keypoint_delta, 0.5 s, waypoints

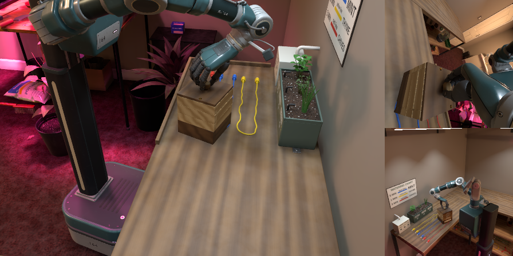R 47 499 880, -24 94 25, -85 -7 -52, 19, tips 13 33 126, 22 68 128, 3 66 128, -12 76 122, -28 78 109. Base. Camera 668, 0 60 80, 100 0 0

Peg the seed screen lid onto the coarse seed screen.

R500500500507501504495500497t500496500i500504500m500504500r500504500l500504500 B500500500
